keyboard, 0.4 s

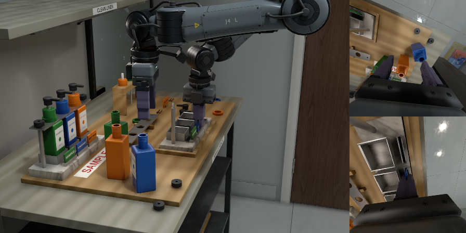R 76 511 1354, 0 100 0, 96 0 -29, 3. L -71 369 1075, 0 100 0, -12 0 -99, 72. Base. Camera 580, 0 34 94, 100 0 0

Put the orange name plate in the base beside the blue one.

R> r3 z12
